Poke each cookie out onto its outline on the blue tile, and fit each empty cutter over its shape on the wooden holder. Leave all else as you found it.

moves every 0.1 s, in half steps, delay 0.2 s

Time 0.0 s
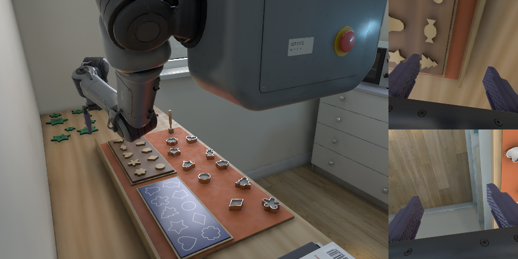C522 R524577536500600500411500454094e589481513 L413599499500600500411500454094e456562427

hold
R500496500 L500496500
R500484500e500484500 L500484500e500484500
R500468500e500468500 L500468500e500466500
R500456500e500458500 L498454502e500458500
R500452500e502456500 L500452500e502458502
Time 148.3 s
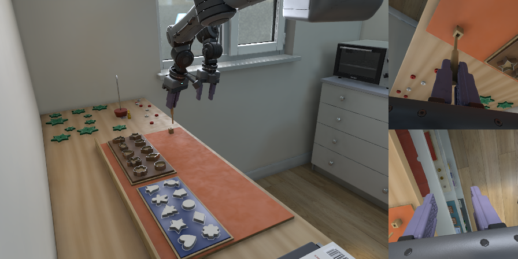C522 R504598579483598504591514538051e542488635 L469592538474594522436500424011e508497457

hold
hold
hold
L491512504
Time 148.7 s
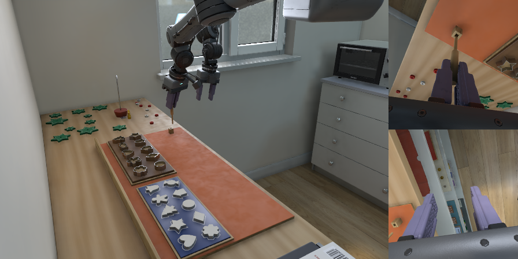C522 R504598578483598504591514538051e541488634 L469592537474594522436500424011e508497457

L485522507
L489522506
L497514503
L500508500
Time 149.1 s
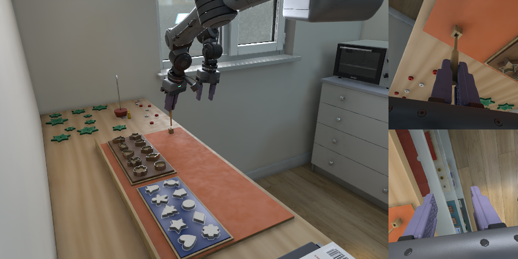C522 R504598578483598504591514538051e541488634 L468595538475594522436500424011e509499459

hold
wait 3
L500502500
L500506500
L500510500
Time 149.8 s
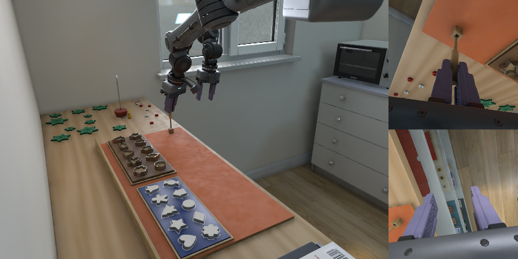C522 R504598578483598504591514538051e541488634 L467597538474594522435500424011e509500460

L500510500
L500510500
L500510500
L500512500
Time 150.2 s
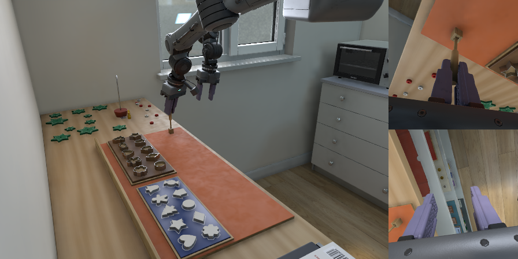C522 R504598579483598504591514538051e541488634 L467598538474594522436500424011e510501461

L500512500
L500510500
L500510500
L500508500
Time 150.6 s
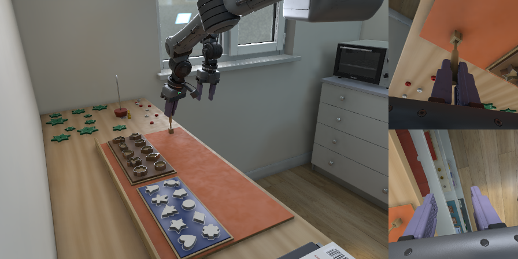C522 R504598579483598504591514538051e541488634 L467601538474594522435500424011e511503461

hold
L500500500
hold
L500500500500500500523
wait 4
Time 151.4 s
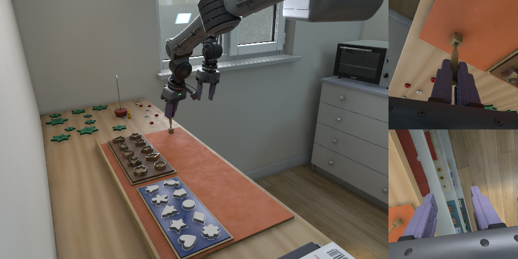C522 R504598578483598504591514538051e541488634 L467602538474594522435500424011e511504462

hold
hold
hold
L503488497
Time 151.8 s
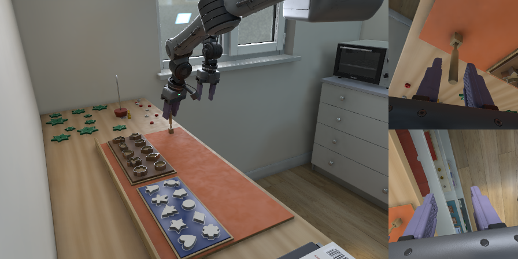C522 R504598578483598504591514538051e541488634 L467602538474594522435500424034e511504462

L510470492
L521446481e477466458
L531428471
L534428470
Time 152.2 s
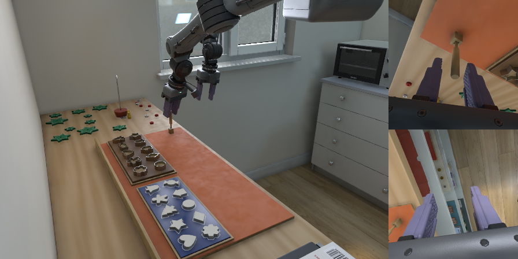C522 R504598579483598504591514538051e541488634 L468600538474594522435500424034e510502459

L533444472
L521466483
L510484492
L503494497
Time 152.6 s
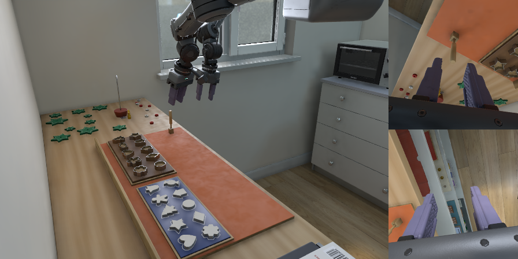C522 R504598578483598503591514538051e541488634 L475585531474594522435500424034e505494447

hold
L500500500
hold
hold
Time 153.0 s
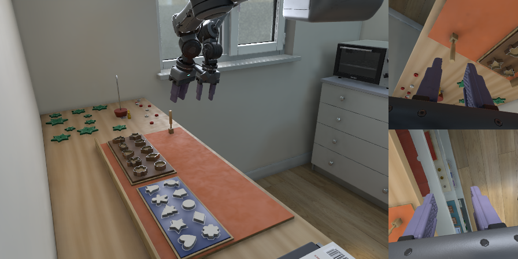C522 R504598579483598504591514538051e541488634 L477582530474594522436500424034e505493446

hold
hold
hold
hold
